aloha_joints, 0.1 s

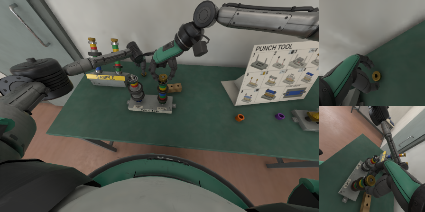R joints 102 32 -98 101 114 -53 -32, 422 41 219, 0 -1 -100, -5 100 -1, 37, tips 14 20 124, 24 73 125, 7 72 125, -10 40 66, -22 39 59. L joints 72 33 -84 69 42 -57 62, 654 195 45, 0 0 -100, -98 -21 0, 50, tips 15 -14 124, 24 -79 125, 6 -79 125, -10 -40 66, -21 -39 59. Torso joints 303. Base. Head 8 55. Camera 100 9 524, 52 8 -85, 14 -99 -1
[1.264, 0.573, -1.460, 1.202, 0.738, -0.991, 1.076, 0.52, 0.015, -0.014, 0.124, 0.024, -0.079, 0.125, 0.006, -0.079, 0.125, -0.010, -0.040, 0.066, -0.021, -0.039, 0.059, 1.780, 0.563, -1.707, 1.757, 1.998, -0.924, -0.559, 0.39, 0.014, 0.020, 0.124, 0.024, 0.073, 0.125, 0.007, 0.072, 0.125, -0.010, 0.040, 0.066, -0.022, 0.039, 0.059, 0.303, 0.000, 0.000, 0.000, 0.136, 0.955]

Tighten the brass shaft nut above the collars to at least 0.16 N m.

[1.263, 0.573, -1.460, 1.200, 0.739, -0.990, 1.075, 0.53, 0.015, -0.014, 0.125, 0.024, -0.079, 0.125, 0.006, -0.080, 0.125, -0.010, -0.040, 0.066, -0.021, -0.039, 0.059, 1.674, 0.435, -1.591, 1.520, 2.158, -1.234, -1.088, 0.38, 0.015, 0.020, 0.124, 0.024, 0.072, 0.125, 0.007, 0.072, 0.125, -0.010, 0.040, 0.066, -0.021, 0.039, 0.059, 0.304, 0.000, 0.000, 0.000, 0.136, 0.955]
